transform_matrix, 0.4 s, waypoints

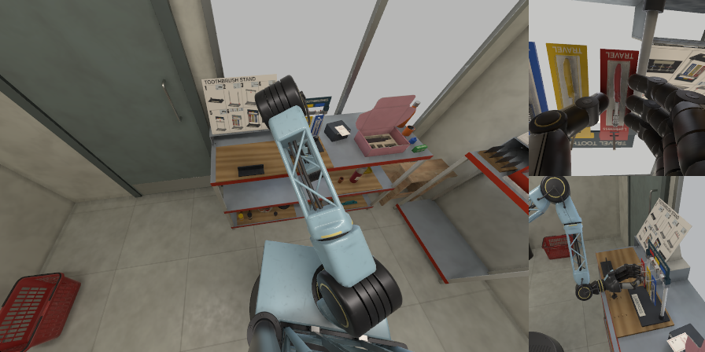R 808 141 160, 94 35 5, -35 94 -2, 21, tips 0 -23 175, 30 22 177, 0 22 177, -30 22 178. Base. Camera 12 213 843, 57 8 -82, 14 -99 0
matrix: 0.058 -0.346 0.936 0.808 -0.002 0.938 0.347 0.141 -0.998 -0.022 0.053 0.160; gripper: 0.021; thumb: 0.000 -0.023 0.175; index: 0.030 0.022 0.177; middle: 0.000 0.022 0.177; ring: -0.030 0.022 0.178
base: 0.000 0.000 0.000

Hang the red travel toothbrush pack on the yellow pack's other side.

matrix: 0.056 -0.345 0.937 0.814 -0.002 0.938 0.345 0.142 -0.998 -0.021 0.051 0.159; gripper: 0.007; thumb: 0.000 -0.014 0.172; index: 0.030 0.018 0.176; middle: 0.000 0.017 0.176; ring: -0.030 0.017 0.176
